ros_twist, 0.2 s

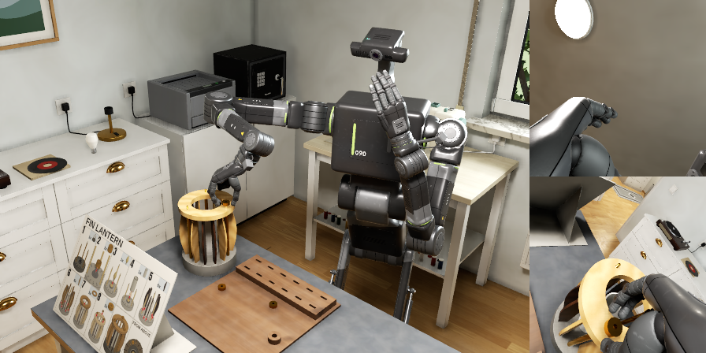R 368 -391 1080, 1 0 -100, 28 -96 1, 33, tips 15 21 124, 24 69 125, 6 70 126, -10 41 58, -22 41 53. L 221 38 1453, -58 -62 53, -65 -4 -76, 96, tips 15 12 123, 21 -106 124, 4 -106 125, -13 -107 122, -28 -104 102. Base. Camera 1668 295 1885, -83 -35 -44, -39 92 0

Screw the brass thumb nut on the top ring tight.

right_twist: {linear: {x: -0.003, y: 0.004, z: -0.002}, angular: {x: 0.00, y: 0.00, z: 0.12}}
right_gripper: {position: 0.033}
right_thumb: {thumb_x: 0.000, thumb_y: 0.017, thumb_z: 0.002}
right_index: {index_x: 0.000, index_y: 0.000, index_z: 0.000}
right_middle: {middle_x: 0.000, middle_y: 0.000, middle_z: 0.000}
right_ring: {ring_x: 0.000, ring_y: 0.002, ring_z: -0.006}
right_little: {little_x: 0.004, little_y: -0.002, little_z: 0.016}
left_twist: {linear: {x: 0.000, y: 0.000, z: 0.000}, angular: {x: 0.00, y: 0.00, z: 0.00}}
left_gripper: {position: 0.096}
left_thumb: {thumb_x: 0.000, thumb_y: 0.000, thumb_z: 0.000}
left_index: {index_x: 0.000, index_y: 0.000, index_z: 0.000}
left_middle: {middle_x: 0.000, middle_y: 0.000, middle_z: 0.000}
left_ring: {ring_x: 0.000, ring_y: 0.000, ring_z: 0.000}
left_little: {little_x: 0.000, little_y: 0.000, little_z: 0.000}
cmd_vel: {linear: {x: 0.000, y: 0.000}, angular: {z: 0.00}}
